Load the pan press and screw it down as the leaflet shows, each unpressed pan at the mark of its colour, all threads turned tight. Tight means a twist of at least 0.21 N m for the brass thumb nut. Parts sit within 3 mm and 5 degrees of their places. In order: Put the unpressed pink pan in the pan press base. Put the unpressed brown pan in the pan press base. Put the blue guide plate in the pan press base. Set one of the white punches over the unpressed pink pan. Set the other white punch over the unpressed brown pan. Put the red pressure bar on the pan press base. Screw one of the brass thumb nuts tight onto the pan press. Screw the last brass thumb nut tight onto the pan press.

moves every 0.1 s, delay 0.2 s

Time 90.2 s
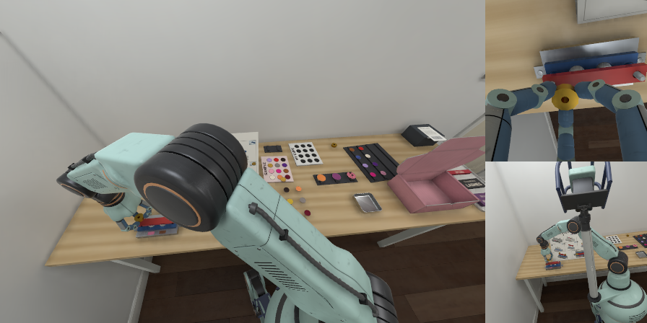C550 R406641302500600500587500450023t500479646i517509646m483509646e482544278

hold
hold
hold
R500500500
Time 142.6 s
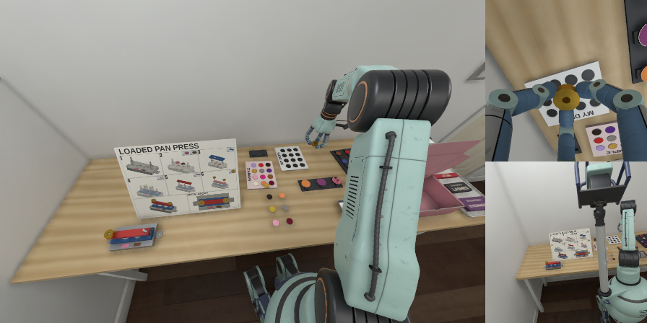C550 R581631385500600501432501426024t500481646i518510646m483510646e558530307

R455500468
R455503468
R456505468
R456505468
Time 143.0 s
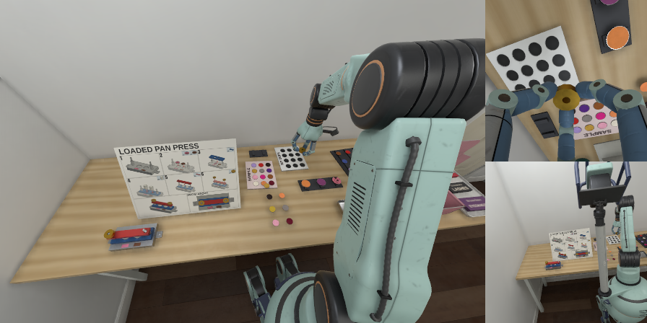C550 R559630369500600501432501426024t500481646i518510646m483510646e549521295

R455505467
R456503467
R456501466499499501500
R456499467499495501500i491493495m510493495
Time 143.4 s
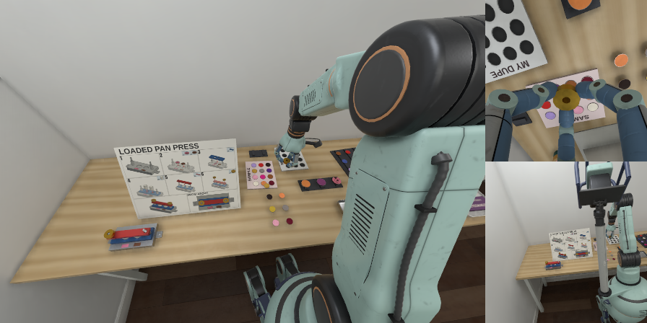C550 R540632355500600501432501426024t500481646i518510646m483510646e543516285

R456498467499490501500
R456497468500486501500
R457496470500483500500
R459496472499481500500
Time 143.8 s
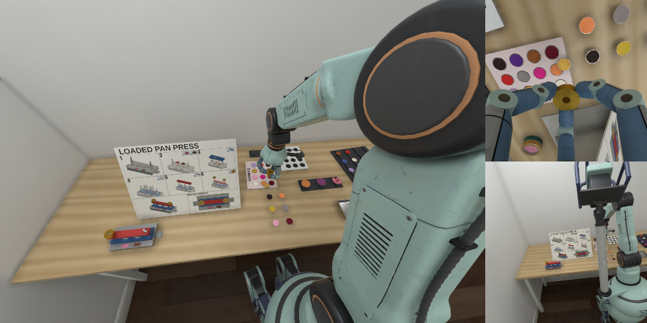C550 R520631341500600501443500418024t500480646i518510646m483510646e539512276

R461497474499481501500
R461498476500481501500
R462499479500481501500
R463501480499481501500
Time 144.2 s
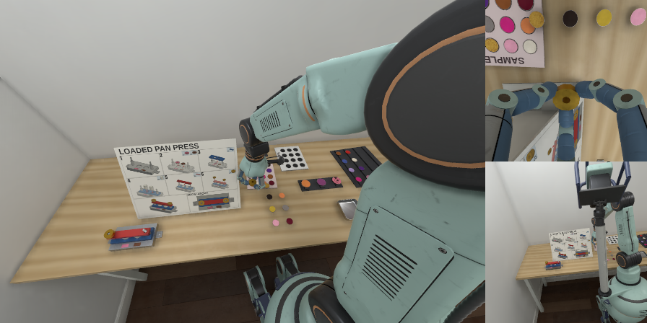C550 R503630329500600501468501405024t500480646i518510646m483510646e537511272

R464502482499481500500
R464503484500481500500i490495496
R464504485500481501500
R465504487499481501500
